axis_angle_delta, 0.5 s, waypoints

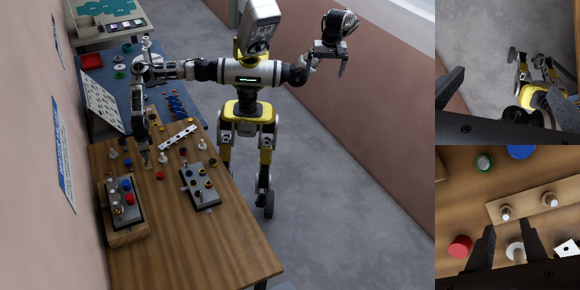R 368 -461 928, 0 0 -100, -90 -43 0, 33. L 274 296 1380, 0 0 -100, 0 -100 0, 110. Base. Camera 1439 64 2097, -71 -12 -70, -14 99 -3

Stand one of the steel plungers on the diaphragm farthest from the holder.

right position: 0.3 -0.6 -3.3
base: 0.0 0.0 0.0
